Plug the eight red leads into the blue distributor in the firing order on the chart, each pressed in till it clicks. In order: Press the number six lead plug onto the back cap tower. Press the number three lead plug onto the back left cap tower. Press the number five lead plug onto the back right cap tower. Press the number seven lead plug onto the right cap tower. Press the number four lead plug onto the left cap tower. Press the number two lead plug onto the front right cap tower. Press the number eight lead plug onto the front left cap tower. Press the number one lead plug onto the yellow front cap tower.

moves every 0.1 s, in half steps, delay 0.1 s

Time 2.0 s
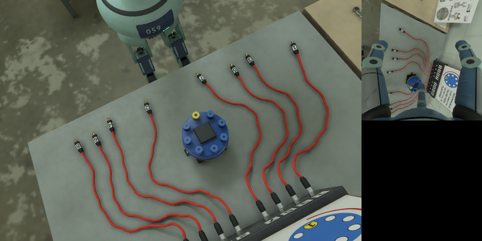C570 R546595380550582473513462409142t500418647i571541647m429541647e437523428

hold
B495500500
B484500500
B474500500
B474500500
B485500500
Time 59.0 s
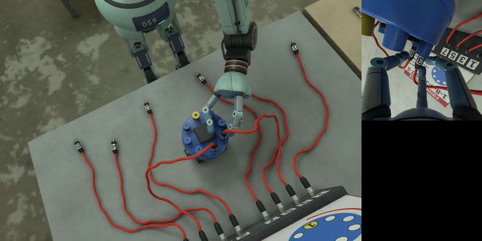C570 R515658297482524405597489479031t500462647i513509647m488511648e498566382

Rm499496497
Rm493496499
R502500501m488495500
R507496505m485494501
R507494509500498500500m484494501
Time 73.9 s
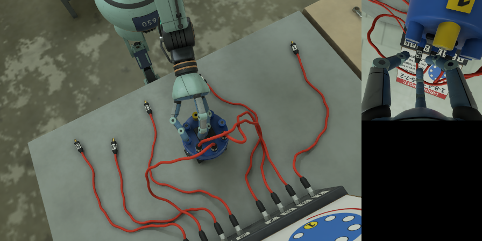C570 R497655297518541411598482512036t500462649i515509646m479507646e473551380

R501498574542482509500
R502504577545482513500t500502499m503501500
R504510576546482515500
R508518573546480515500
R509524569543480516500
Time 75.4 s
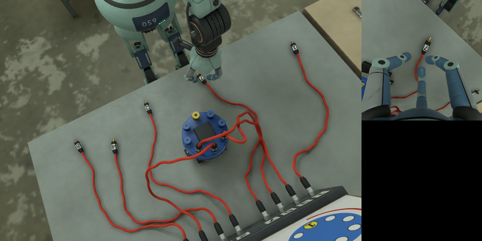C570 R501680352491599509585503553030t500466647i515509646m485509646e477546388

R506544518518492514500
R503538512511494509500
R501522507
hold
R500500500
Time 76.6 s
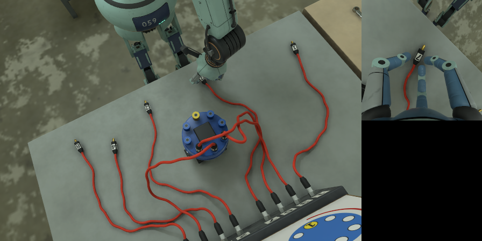C570 R502689356481596520581504559025t500466647i512507646m488507646e485557381

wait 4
R500508500502498501500
R503516499
R503520499500498500500
R502520501
R500516500
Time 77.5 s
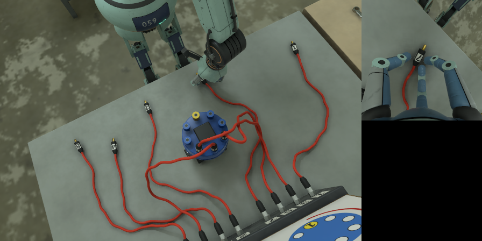C570 R502692356480596520580504560025t500466647i512507646m488507646e487559379

R500510500
hold
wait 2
Rt500510502i498499500m501499500
Rt500509503
Rt500510502
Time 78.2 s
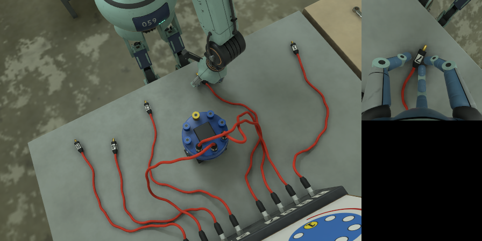C570 R502694356480596520580504560023t500468647i512507646m489507646e487561379

Rt500514499
Rt500516497
Rt500516497m501499500
Rt500517496i500497500m501497500
Rt500519493i500494499m502493499
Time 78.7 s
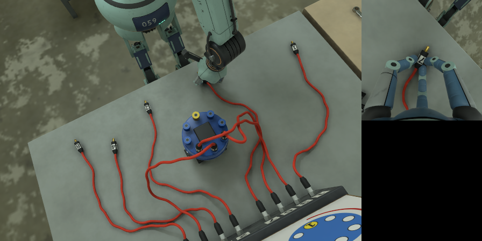C570 R502694356480596520580504560014t500482650i510509647m489509647e487561379

Rt500523489i500490498m503490498
Rt500527485i499486497m503486497
Rt500528483i498484496m504483495
hold
R500500500
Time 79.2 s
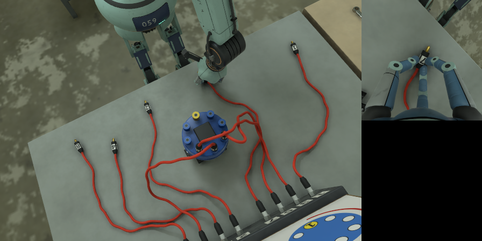C570 R502694355480596520580504560013t500485649i511510648m490510648e487560379

R502484496496500498500t500511495i499494498m500494498
R507462490492500494500t500518491i499490496m500489496
R509442480484496491500t500523488i499487495m499486496
R510434472475490487500t500525486i498484494m501484494
R511432465468486484500t500526484i495483493m504483493
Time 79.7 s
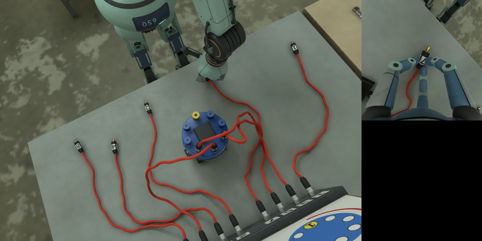C570 R504686353484598513579505561014t500486649i511511647m489511648e484554383

R508434460462484482500t500527483i493481492m507482492
R506438457459484480500
R502442455459484478500
R497446451461484475500
R494448447462484471500
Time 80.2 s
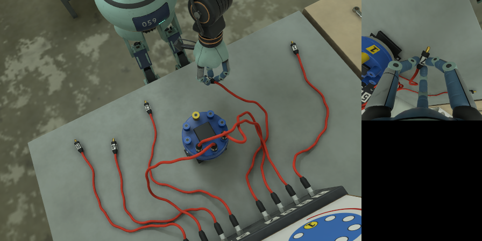C570 R506669341503597477572514569014t500487648i511511647m489512647e473539396

R488452447465484470500
R481454442466484468500
R475456437469486465500
R469458436473484462500
R464464437478482460500
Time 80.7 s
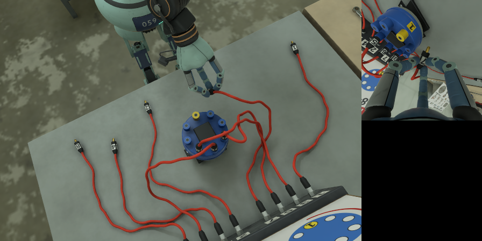C570 R503655325536580451565516574014t500487648i511511647m489512647e462534399

R460470437481482457500
R457478438486480457500
R454484439488476458500
R455492442490472459500
R458496445490470463500
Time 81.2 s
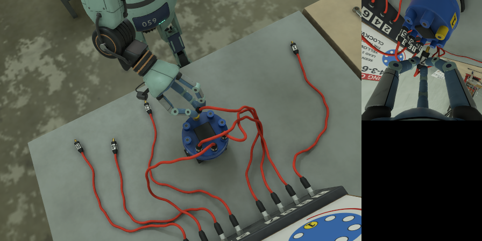C570 R494647308571551452554504584014t500487648i511511647m489512647e450542383

R467502451492470468500
R478508460491472475500
R489510469492478483500
R496508479494484489500
R500504489
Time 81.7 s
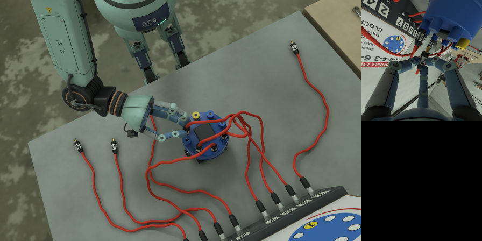C570 R487648296592528472530500595014t500487648i511511647m490512647e440561365

hold
hold
hold
hold
hold
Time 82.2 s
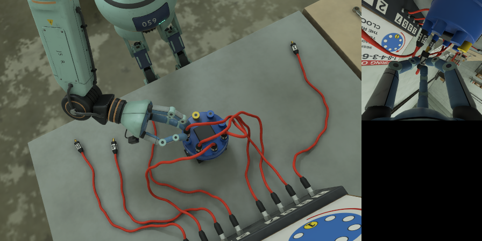C570 R487648295593526474526500596014t500487648i511511647m490512647e439564363

hold
R498506499504500495500
R494514498508500491500
R493516495509500489500
R493516495508500491500
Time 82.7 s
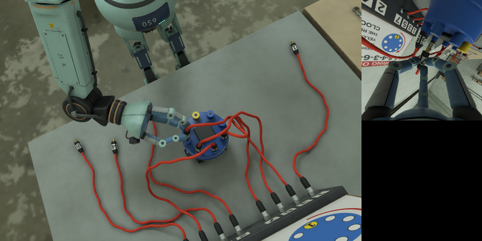C570 R487649295594523475526496596014t500487648i511511647m490512647e438566361

R496516498505500493500
R500518500
R500516500
R500514500
R500512500
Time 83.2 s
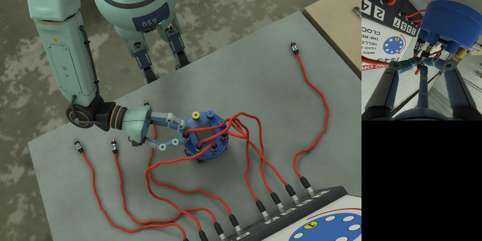C570 R486654294595520476526491596014t500487648i511511647m490512647e437572358

R500510500
hold
R500502500
hold
hold
R498508499
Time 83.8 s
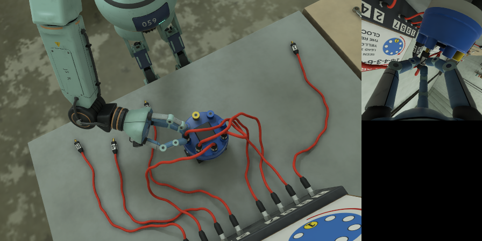C570 R486656294595520476526491596014t500487648i511511647m490512647e437573357

R497514501
R499518502
R500518500
R500522500
R500520500
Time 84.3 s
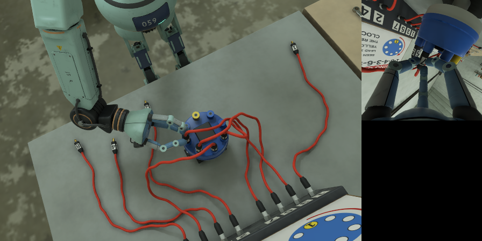C570 R486659294595519476526492596014t500487648i510511647m489512647e437575356

R500518500
hold
R500512500
R499504502
R501502503
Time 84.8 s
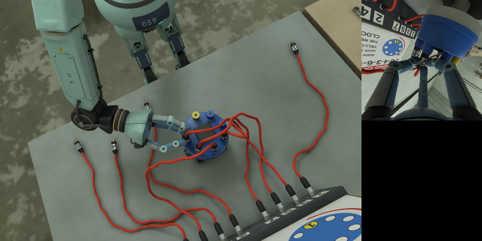C570 R486659294595519476526492596014t500487648i509511647m488513647e437576356

R500500504
R500500504
hold
R499500502
hold
Rt500494499i504496499m496494499
Rt500491498i506494499m493490499
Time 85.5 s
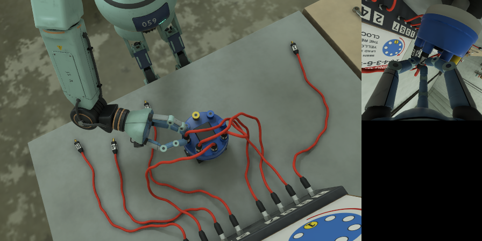C570 R486658294595520476526491596014t500487648i511510647m489512647e437575357

Rt500491497i508492498m493489498
Rt500491497i508492499m493489498
Rt500486500m496490498
Rt500487502i503495501m499492499
Ri499497502m502495500
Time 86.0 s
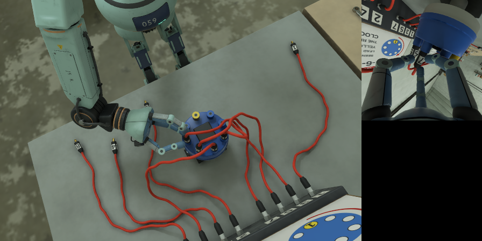C570 R486658295595520477526491596026t500473645i517506646m483505646e437575357

hold
hold
hold
hold
R497498501
R493496506
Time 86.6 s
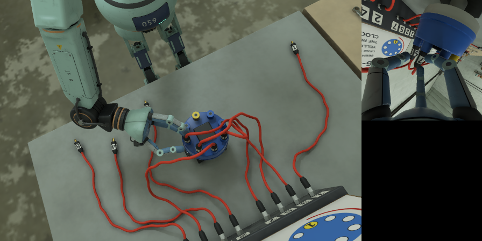C570 R486658295595520477526491596031t500464647i516506648m483505648e437575357

R489494504500506504500t500501501i495504498m505505499
R486492503501512509500i494506497m507510498
R482490506501520513500i497504498m506511498
R480490507503524519500t500501499i501500500m500502500
R487494505503516514500m497497501
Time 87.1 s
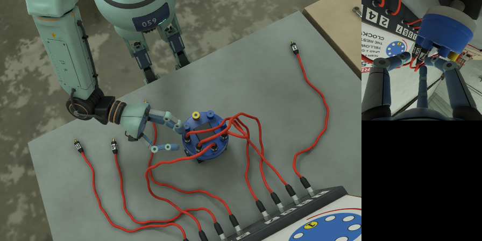C570 R482657296591526468535493593027t500465648i511509646m490512645e436568360

Rt500501499m496495501
hold
hold
R495496502500504504500
R487494505501510509500
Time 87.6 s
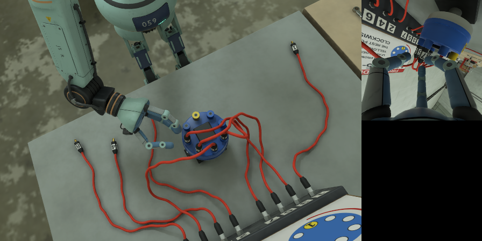C570 R481656296587531462542494591027t500466647i513508646m487508646e437563364

R481490505500518515500
R476488505499524522500
R471490507501526529500
R466492507502528536500
R463494506503530538500
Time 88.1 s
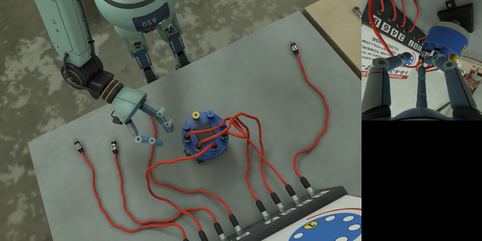C570 R474654297572545447558503582027t500466647i513508646m487508646e440552372

R459498504505530539500
R459502504509530539500
R458506502511530540500
R458510502514528539500
R457514499519528537500
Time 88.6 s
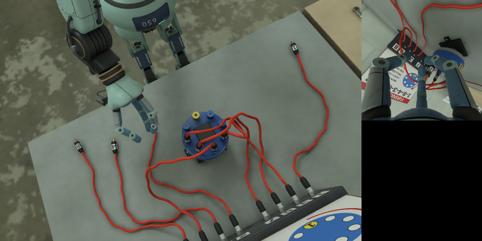C570 R462654298535567435574523564027t500466647i513508646m487508646e446540386

R458518497523528534500
R456522496525528533500
R455526494529528528500
R456530492534528523500
R456532490536530518500
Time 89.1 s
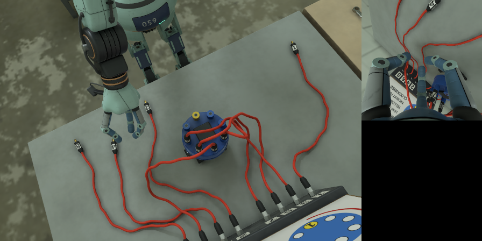C570 R448660298496585448580534550027t500466647i513508646m487508646e451541386

R459536489538530514500
R459540489538530508500
R459544489539530501500
R461550490538528497500
R463556491538526492500
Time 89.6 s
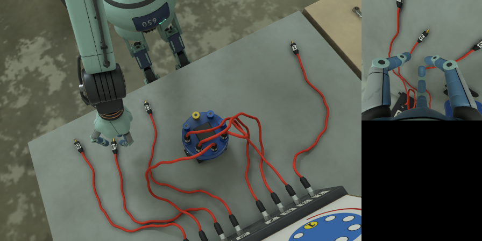C570 R436671297478596485589526537027t500466647i513508646m487508646e450553371

R466554492533524488500
R472552494530520487500
R482548497521512487500
R490542498512506492500
R494526499505504498500
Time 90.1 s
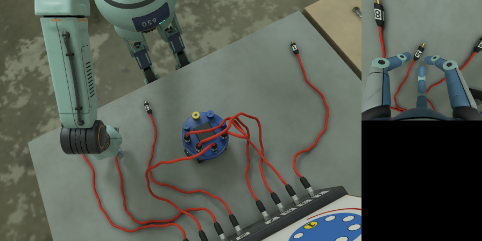C570 R429685296488598518597508524027t500466647i513508646m487508646e443576356

R498510499
R500502500
hold
hold
R501506503501498498500
R501512503
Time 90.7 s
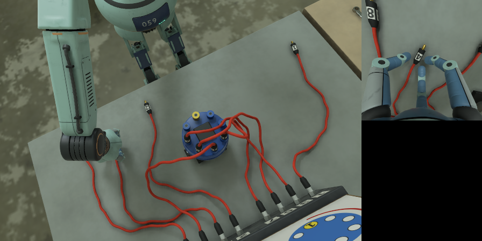C570 R428689296489597521597506522027t500466647i513508646m487508646e442580354

R501518503500498500500
R500522500
R500518500
R500512500
hold
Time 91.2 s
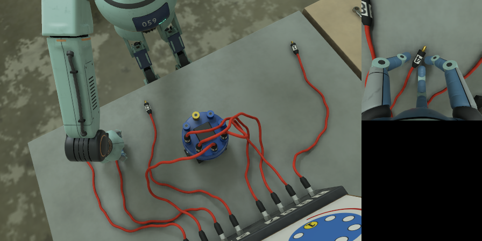C570 R428693296489597521597505524027t500466647i513508646m487508646e442582353

hold
Rt500504500i497498500m503498501
Rt500508503
Rt500509503m504498500
Rt500510502m505498500
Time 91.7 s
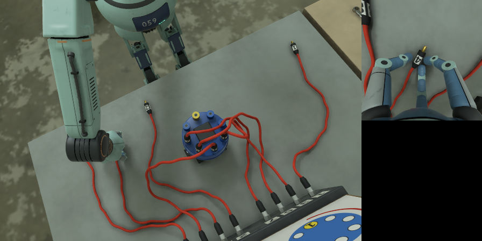C570 R428694296489597521597505524020t500471648i511506646m489506647e442583353

Rt500515498m503499499
Rt500517497m501500500
Rt500518496m499499499
Rt500519494m497496498
Rt500522490i499495499m496492497
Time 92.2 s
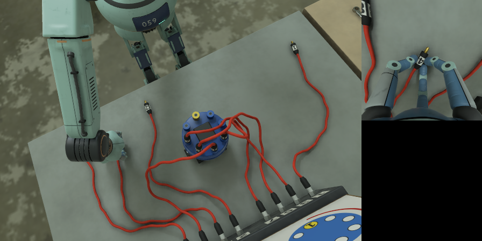C570 R428694296489597521597506524014t500482650i510509647m491510647e442583353

Rt500526486i499491499m497487496
Rt500528483i500486498m500486496
Rt500527483i499484498m503484496
Rt500511495i501492499m502492500
Rt500518492i501487497m503487499
